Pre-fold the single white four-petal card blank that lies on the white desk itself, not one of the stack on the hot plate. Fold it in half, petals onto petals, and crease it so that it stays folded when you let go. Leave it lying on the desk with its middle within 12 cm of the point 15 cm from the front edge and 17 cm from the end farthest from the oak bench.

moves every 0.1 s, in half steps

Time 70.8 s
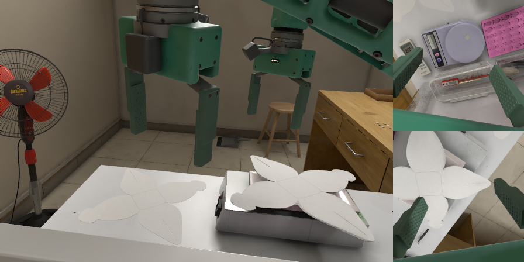C521 R539548395494600494439502579104e628520374 L489538335499599510577507436104e567502281

hold
B501498500
B504492500
B508483500
B512473500
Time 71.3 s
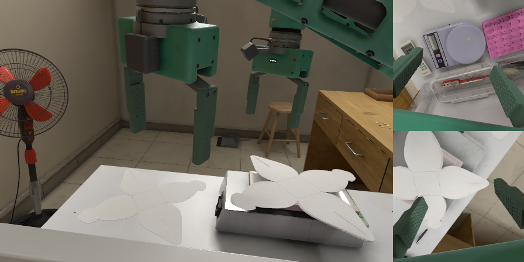C521 R539549397494600493439502579104e627520377 L488538337499599510577507436104e566502284

B516465501
B519458501
B522451501
B525445501
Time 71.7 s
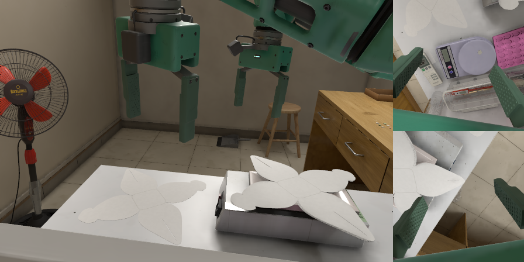C521 R533549414494600493439502579104e621520395 L483538355499599510577507437104e561502301

B527441501
B529437501
B530435501
B530434501
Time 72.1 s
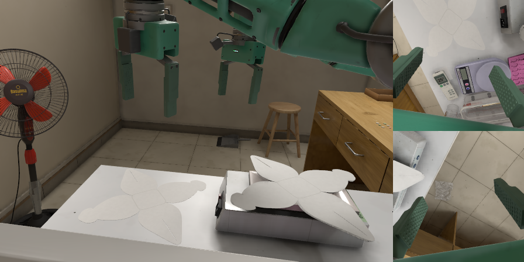C521 R526549438494600494438502579104e613520421 L476538378499599510577507437104e553502328

B530434500
B530434500
B529437501
B528440501
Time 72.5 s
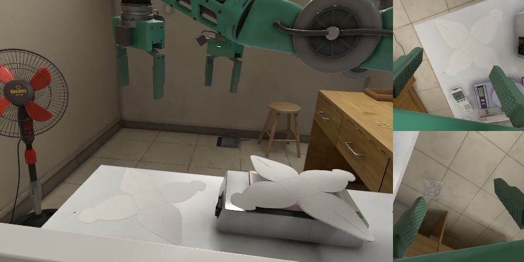C521 R516548470494600494438501579104e605520450 L466537410499599510577507437104e544502356

B525446501
B523451501
B520457501
B516465500
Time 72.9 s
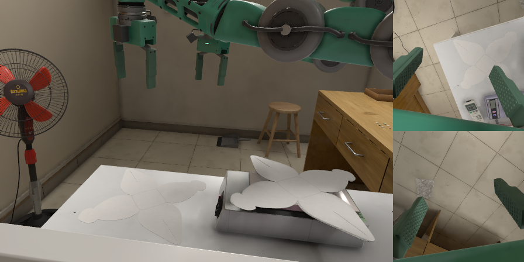C521 R509548492494600494438501578104e598520472 L459537432499599510577507437104e537502378

B512473500
B508481500
B505490500
hold
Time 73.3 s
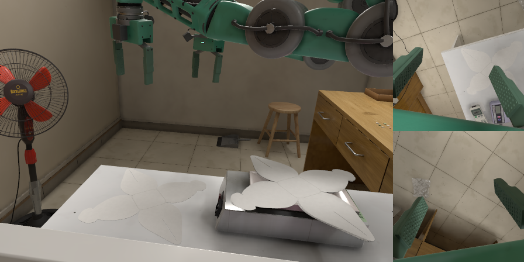C521 R507548501494600494438502578104e595520481 L457537441499599510577507437104e535502387

hold
hold
hold
hold
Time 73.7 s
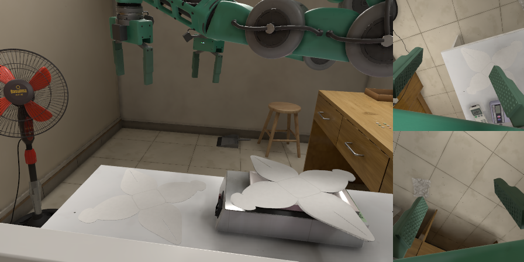C521 R507549500494600494438502578104e595520480 L457538440499599510577507437104e535502387

hold
hold
hold
Re504488499 Le500502500
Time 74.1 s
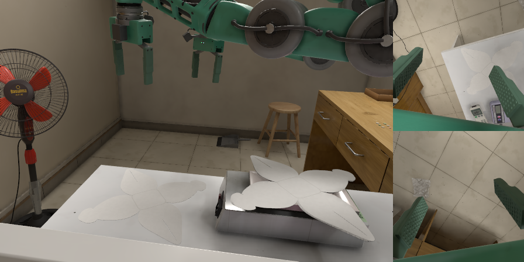C521 R507548500494600494438502578104e595520480 L457538440499599510577507437104e535502387

hold
R495506497502498501460 L501500496502496499460
R484518494510492508460e511508503 L505502486504488501460
R472526489518486512460 L508500475507476502460
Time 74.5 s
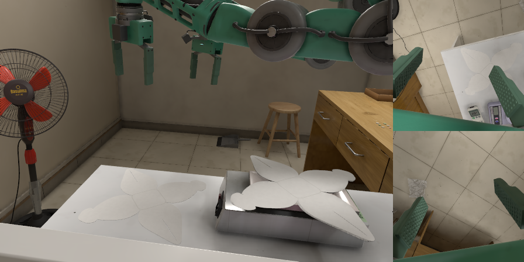C521 R504551500492600498435496576104e596519481 L457537439498599512581509441103e535503386

R467530486521486515500e510510506 L514502467509468504500e528536474
R460528484519486518500 L514504461509462504460
R458528482518486520460 L514506459511460503460
R457526478516486523460 L514506459511458503460
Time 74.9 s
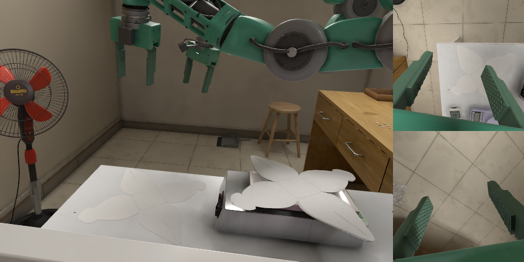C521 R498556497482598508430481569084e599523482 L459538432492598517591514461074e542510380

R456526476516486523460 L514510459511460503467
R456528476516488523462 L512512460511460503500
R456528475517488524500 L512516460511460503500
R458530474515488525500 L512518461511460503500
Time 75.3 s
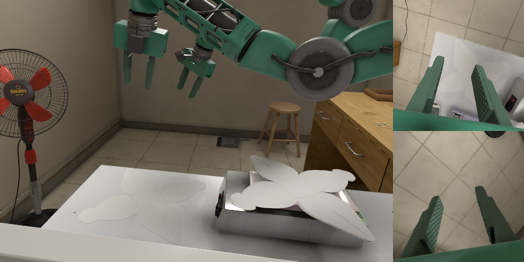C521 R489561492466593517429463560048e602527485 L462540424485596522598518489041e551517374

R460530474515486525500 L512520461511460503500
R460530475516486527500 L511520462511460503500
R460530475516486529500 L511522462511460503500
R461530477516484529500 L511522462511460503500
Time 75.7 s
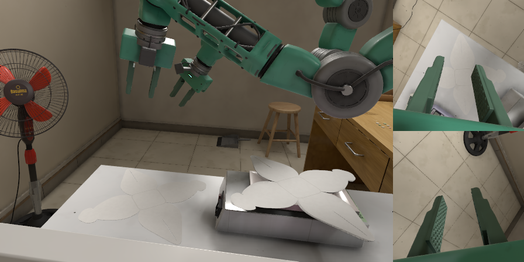C521 R481567487449583522432445548037e606529488 L464544416476594524596520518041e560522370

R463528479516484529500 L511524462511460503500
R464526481517482531500 L509526462511460503500
R466526480515482531500 L509528462511460503500
R466524480515480531500 L511528464509460504500
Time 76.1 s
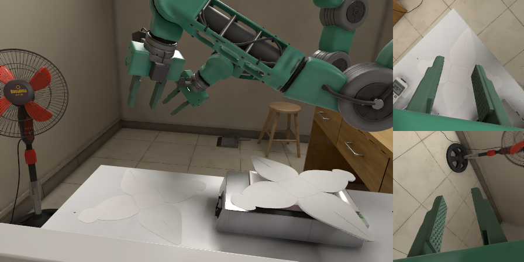C521 R473573483429566523441426533037e610531491 L466550408466591523586519548041e570526366

R465522478515478531500 L509528464511460503500
R467520476512476530500 L509530464511460503500
R470520475510474530500 L509530464511460503500
R472518474508472529500 L509532464511458503500
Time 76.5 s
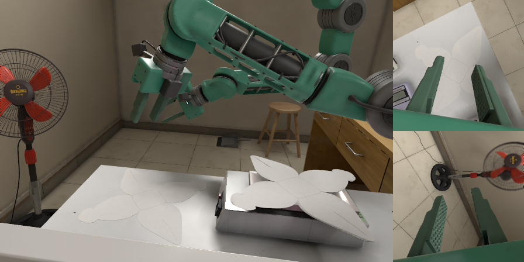C521 R467577478415551516452414519037e612533492 L468555402459589520571517568041e580528363

R474518472507472527500 L508532467511458503500
R473518470505470526500e500504494 L508534467511460503500e541512489
R475520467504468524500e497500490 L508532467509460504500e541512489
R480518470503470520500e485500483 L509530471509464504500
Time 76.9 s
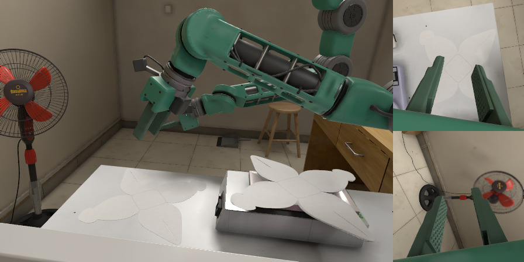C521 R462581472406534497466406506037e611534490 L470562394452586513546512588041e588530361

R483514476504476514500e479490485 L506524478507472502500e521500494
R487508483503484510500 L504518482507480502500
R489508489502488508500 L502512485505482503500
R491510488500486508500 L507516486504484501500
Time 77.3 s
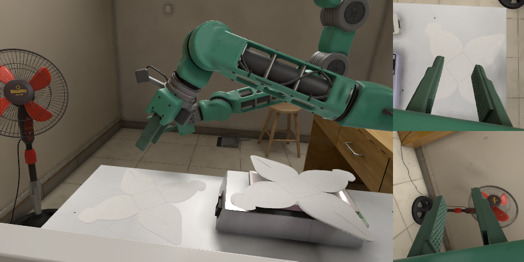C521 R459583468404527487473404501037e607532487 L471565391448585510532509594041e593530360

R490510484500480508500 L506520482505478503500
R483514476501472510500 L506528476509468502500
R477520469503466510500e424466487 L507532473509464504500e523510494
R477526467502464508500e423478490 L507530473509466504500e521510494
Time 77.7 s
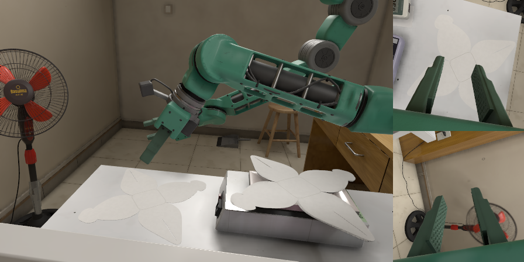C521 R456586464407521470480402496037e596523485 L472571386446584504512504599041e596530359

R477526467503464505500 L504524478507474504500e517504495
R482532470505462503500 L504518484506480500500
R486524477504470501500 L503512489504488501500
R493512489
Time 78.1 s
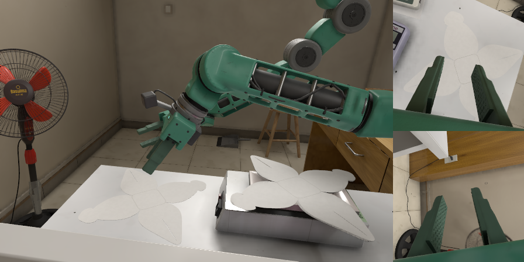C521 R452591459415520451483402489037e583523484 L473574383444583500500500600041e599531358

R499502496 L502502499500498500500
hold
hold
hold
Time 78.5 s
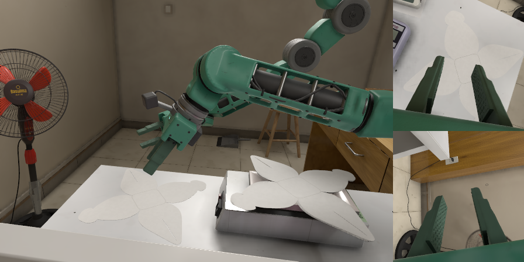C521 R452591458416520450483402489037e582523484 L473574383444583500499500600041e599531358

R498500499500498500500 L499502498
R497504488502492499500 L509518487
R495508481502484499500 L516538473
R493512475504478499500 L525560462
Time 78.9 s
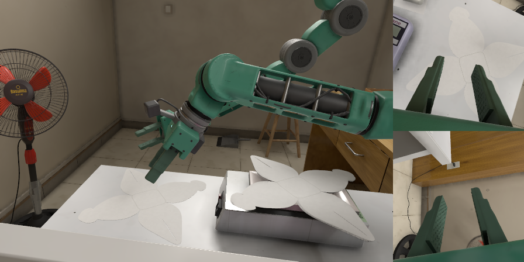C521 R451592456419521445484402487037e580523484 L475579380445583500499500600041e601530359

R496514478504478499500 L526572460
R497512482505478497500 L524580465
R500512484505476497500 L517578473
R498512486505476497500 L512566482
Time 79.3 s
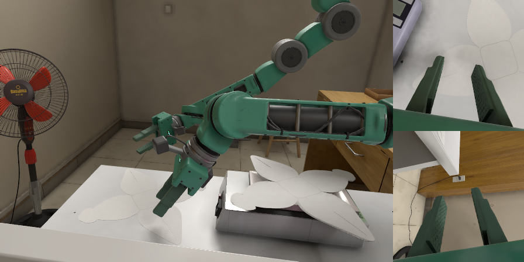C521 R451594452428524435484403482037e573524485 L479592374445583500499500600041e607529362

R498512484505476497500 L506550490
R498512484505478495500 L501536496
R500512484507478494500 L499526498
R498510484507476494500e464504505 L500516500e498500501
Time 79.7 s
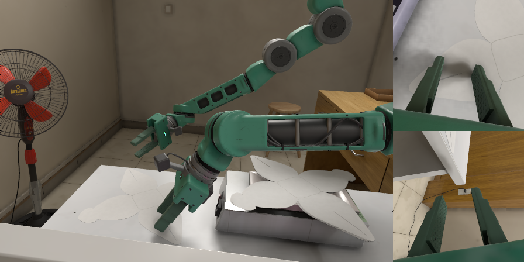C521 R451597449439528425485404476037e565523486 L480600373444583500499500600041e607530363

R499512482507476494500 L501510502e496500499
R499512480507476494500 L496510509499502498500
R498514476509478494500e463506502 L488510518e491504496
R495510472509478494500e461504500 L482510526499504498500e477512490
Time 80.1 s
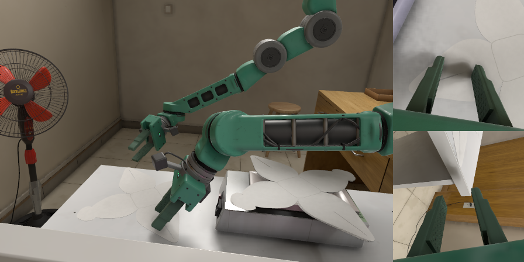C521 R450599444455535418486406468037e558524487 L478601375444583500500500600041e606530362

R495512464508476492500 L479510530499504498500
R491510457510476491500e453502494 L478510533499504498500e480510493
R487510450511478493500 L476510533499504498500
R487506450 L481510528499504498500
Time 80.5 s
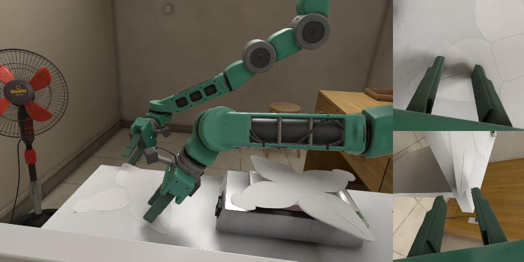C521 R448601435470542414486409461037e549525486 L473601381444583502503500600041e600532360

R488504454501494498500 L485510523
R492500471 L495510514
L500510508
hold
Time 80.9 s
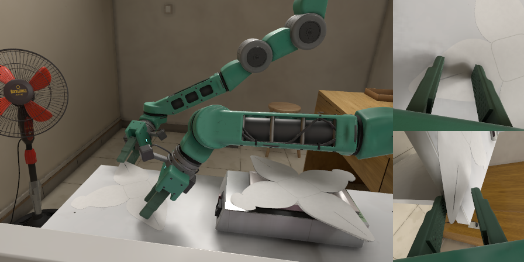C521 R446601430471542414486409461037e545524484 L471601383444583502504500600041e597533360

hold
hold
R501500502502500499462
R499502502
hold
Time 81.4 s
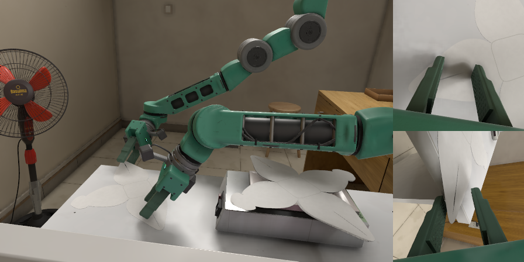C521 R446602430471542414486409460035e545524484 L471601383444583502504500600041e597533360

hold
hold
hold
hold
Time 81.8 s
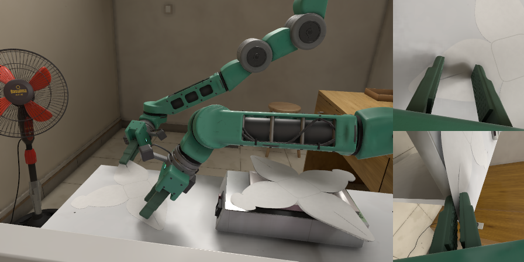C521 R446602430471543414486409460006e545524484 L471601383444583502504500600041e597533360

R500498500501500504500
R501488502507500519500
R501476502512500538500
R504460499515498562500
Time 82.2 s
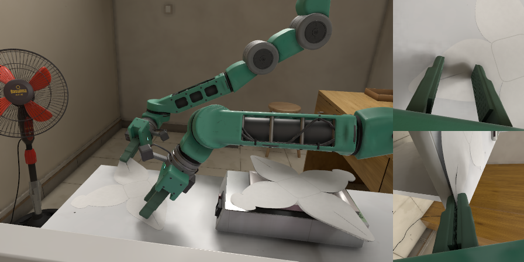C521 R446599430464542416501411455001e550525484 L471601383444583502504500600041e597533360

R508450498516496583500
R515438494514490600500
R525436491513484608500
R532436487512474615500
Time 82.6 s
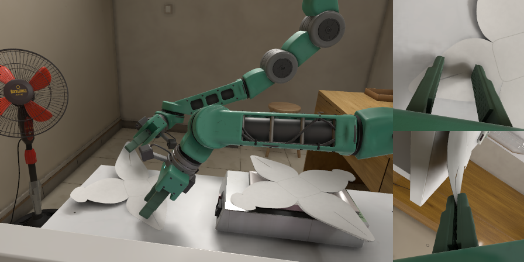C521 R449587429450520416559437450001e565532484 L471601383444583502504500600041e597533360

R541440485515464618500e503518503
R551446482521456617500
R557454481529450616500
R563468481538448612500
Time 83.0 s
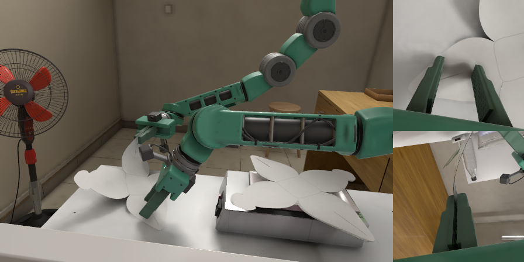C521 R459577425470502405595508470001e565535484 L471601383444583502504500600041e597533360

R565480480547448607500
R565494480557456603500
R561504481560464600500
R556512485558476594500
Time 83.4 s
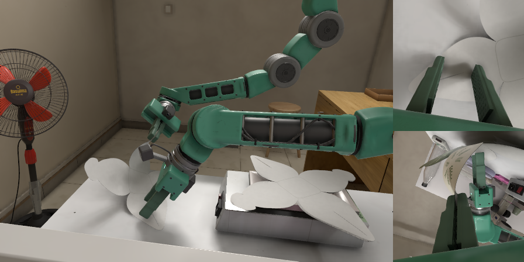C521 R471576421489525404568572510001e568535484 L471601383444583502504500600041e597533360

R548516487552484585500
R548524487543492575500 L506510498499500498500
R550530487532496566500
R554542485522500552500
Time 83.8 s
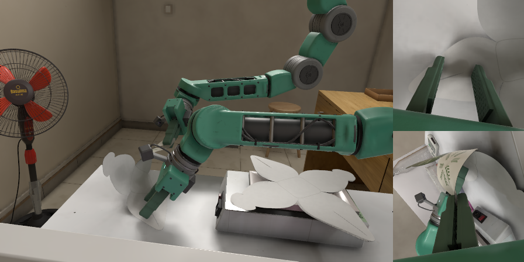C521 R481581418476542412525590536001e586536485 L471601383444583503504500600041e597533360

R556548483514500538500
R552556484508500521500
R548558485505500509500
R538560488
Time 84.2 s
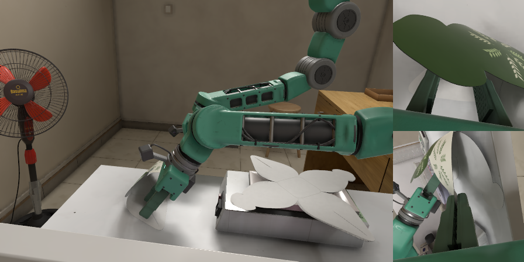C521 R491591415470543415513590541001e597536487 L471601383444583502504500600041e597533360

R530556490
R517544493
R512532497
R506520498
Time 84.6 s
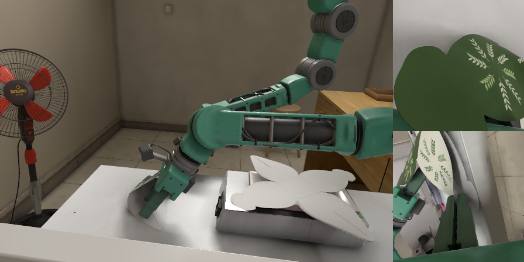C521 R494599414470543415513590541001e598537488 L471601383444583502504500600041e597533360

hold
hold
hold
Re500498500 L508494498e506506498
L514474496500502500500
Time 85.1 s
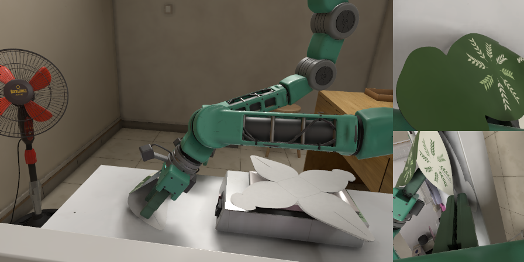C521 R494599414470542414513591540001e598537488 L471601383444583502504500600041e598533360

L535446501
L560424509500504500500
L575416525499506498500
L573414540499510498500
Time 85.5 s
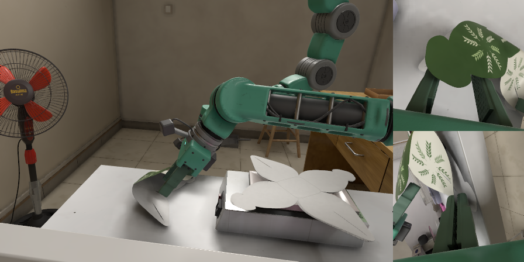C521 R494599414470542414513591540001e598537488 L483586386444583504507500600041e607528355

L559414557500512500500
L543412567500512500500
L516412574499514498500
L484418573499516498500
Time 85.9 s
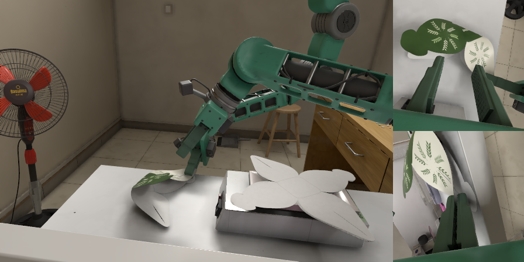C521 R494599414470542414513591540001e598537488 L490569398445583508516501599041e606523344

L442448561501516498500
L412488544501516498500
L407538525499514498500
L420574511499514498500
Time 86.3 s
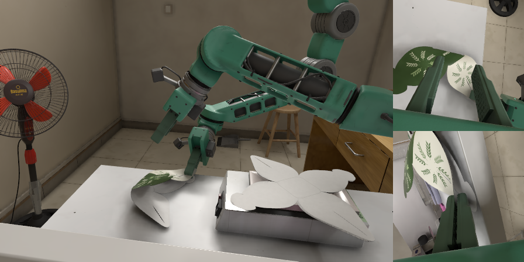C521 R494599414470543415513590540001e598537488 L474568406447584514526501597041e592532354

L447600504500512500500
L467604501500510500500
L480602501500506500500
L482594503
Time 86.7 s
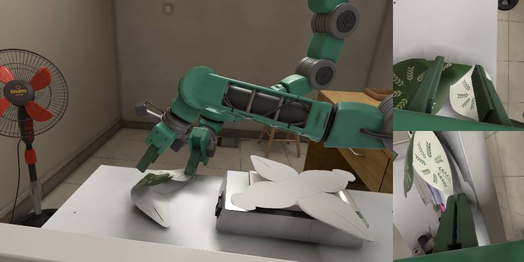C521 R494599414470542415513591540001e598537488 L467586406449584517532501595041e587536359

L483580505
L486566504501502502500
L490550503
L496540501
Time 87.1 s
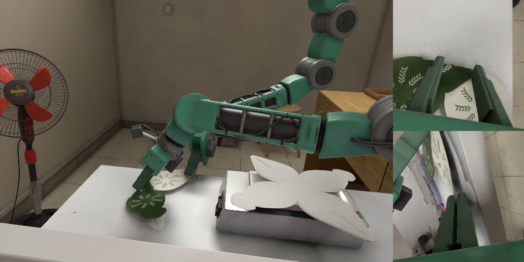C521 R494599414470542415513591540001e598537488 L464600407448584518533500595041e584538360

L498528501
L500518500
L502504499
L503488495
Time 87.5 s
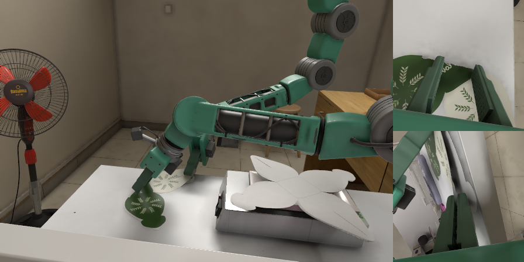C521 R493599414470542415513591540001e598537488 L464601408448583518533500594041e584538360

L493484475
L482486457
L484508463
L494524485
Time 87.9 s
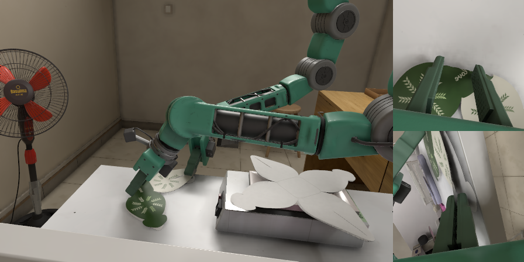C521 R494599414470542414513591540001e598537488 L461600401448584518533500594041e584538362

L502528499
L502518501
hold
hold
R502496501500500500536
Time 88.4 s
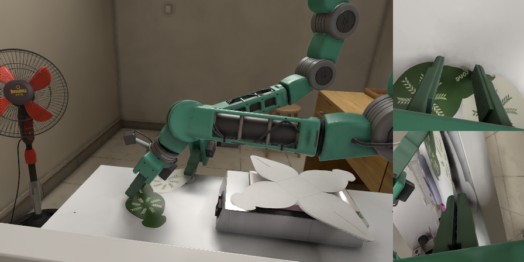C521 R494599414470542415513591540001e598537488 L461601402447583518533500594041e584538362

R502488501
R501482502
R503482505
R503484512
